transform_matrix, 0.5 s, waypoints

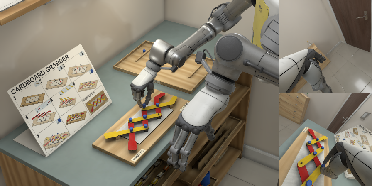R 512 -197 70, 1 3 -100, 74 67 3, 3, tips 16 36 134, 17 63 136, 7 47 73, -11 45 64. L 325 507 480, 0 -1 -100, -64 -76 1, 104, tips 9 10 133, 25 -112 135, 6 -113 135, -11 -113 131. Base. Camera 345 1254 1159, 10 -81 -58, -99 -10 -4
right matrix: -0.667 0.745 0.011 0.512 0.745 0.667 0.026 -0.197 0.012 0.026 -1.000 0.070; gripper: 0.003; thumb: 0.016 0.036 0.134; index: 0.017 0.063 0.136; middle: 0.007 0.047 0.073; ring: -0.011 0.045 0.064
left matrix: 0.765 -0.644 -0.002 0.325 -0.644 -0.765 -0.006 0.507 0.002 0.005 -1.000 0.480; gripper: 0.104; thumb: 0.009 0.010 0.133; index: 0.025 -0.112 0.135; middle: 0.006 -0.113 0.135; ring: -0.011 -0.113 0.131
base: 0.000 0.000 0.000

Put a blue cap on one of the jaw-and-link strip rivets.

right matrix: -0.666 0.746 0.016 0.513 0.746 0.665 0.040 -0.197 0.019 0.039 -0.999 0.063; gripper: 0.000; thumb: 0.015 0.041 0.133; index: 0.017 0.058 0.134; middle: 0.007 0.047 0.072
left matrix: 0.765 -0.644 -0.002 0.325 -0.644 -0.765 -0.005 0.507 0.002 0.005 -1.000 0.480
